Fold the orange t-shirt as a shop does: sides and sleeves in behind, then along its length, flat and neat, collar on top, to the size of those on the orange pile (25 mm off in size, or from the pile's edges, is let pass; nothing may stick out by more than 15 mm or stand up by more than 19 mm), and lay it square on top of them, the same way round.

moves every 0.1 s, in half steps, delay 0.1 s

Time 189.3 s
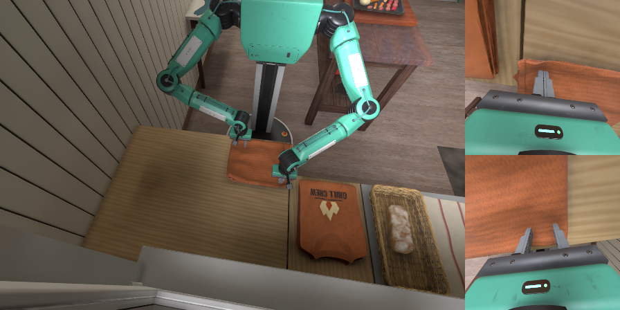C560 R508767421500600500401500515043e426683454 L556765367500600500401500515000e635684412

hold
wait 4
L502498502
L504498503
hold
hold
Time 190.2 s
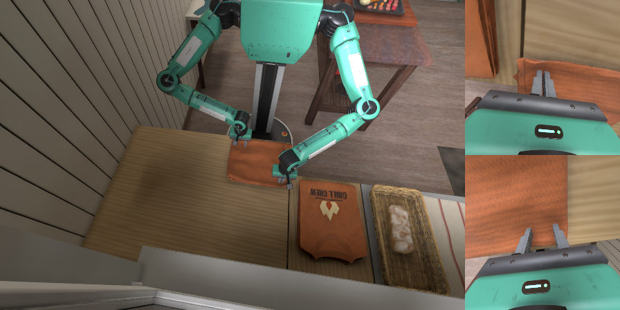C560 R508767421500600500401500515043e426683454 L557765367500600500401500515004e635684412

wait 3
L504502501
L508504500
L515504499
L518502500e508494500
L521500498
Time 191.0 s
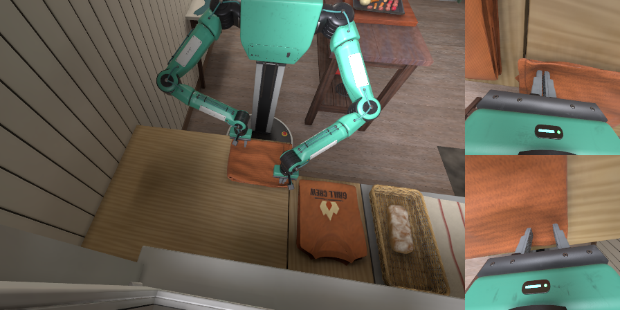C560 R508767421500600500401500515043e426683454 L559766367500600500401500515004e636684413

L523498496
L525500499
L525500499
L525500499
L523498498
